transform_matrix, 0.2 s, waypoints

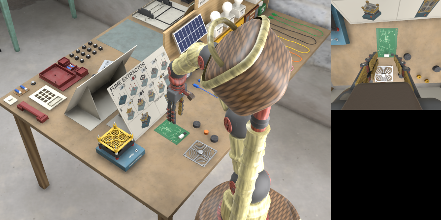R 577 -308 938, 0 1 -100, 2 -100 -1, 53. Base. Camera -252 782 2323, 45 -55 -70, -77 -63 0
matrix: 1.000 0.018 0.003 0.577 0.018 -1.000 0.009 -0.308 0.003 -0.009 -1.000 0.938; gripper: 0.053
base: 0.000 0.000 0.000

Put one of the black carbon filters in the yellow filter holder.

matrix: 1.000 0.027 0.002 0.534 0.027 -1.000 0.000 -0.419 0.002 0.000 -1.000 0.900
base: 0.000 0.000 0.001
